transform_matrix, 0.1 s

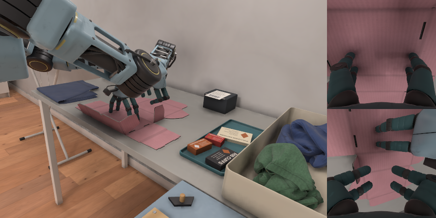R 565 -47 76, 0 30 -95, -2 95 30, 36, tips 19 -26 111, 19 26 110, -19 26 110, -19 -26 111. L 491 31 14, 1 0 -100, 0 100 0, 112, tips 19 66 131, 19 -65 131, -19 -65 131, -19 66 131. Base. Camera -69 -676 404, 70 61 -38, 67 -74 5
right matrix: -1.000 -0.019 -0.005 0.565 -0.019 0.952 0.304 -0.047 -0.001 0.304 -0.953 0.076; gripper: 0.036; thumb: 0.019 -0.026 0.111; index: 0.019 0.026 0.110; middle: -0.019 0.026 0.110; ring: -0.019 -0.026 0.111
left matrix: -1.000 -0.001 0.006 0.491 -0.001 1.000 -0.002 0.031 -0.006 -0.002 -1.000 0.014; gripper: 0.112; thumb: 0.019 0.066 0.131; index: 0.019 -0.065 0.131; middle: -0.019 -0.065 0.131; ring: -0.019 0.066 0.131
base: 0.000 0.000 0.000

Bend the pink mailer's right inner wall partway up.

right matrix: -1.000 -0.018 -0.010 0.567 -0.020 0.952 0.306 -0.048 0.004 0.306 -0.952 0.076; ring: -0.019 -0.026 0.110
left matrix: -1.000 0.001 0.001 0.490 0.001 1.000 0.001 0.032 -0.001 0.001 -1.000 0.004; gripper: 0.100; thumb: 0.018 0.061 0.132; index: 0.019 -0.059 0.133; middle: -0.019 -0.062 0.132; ring: -0.019 0.060 0.133
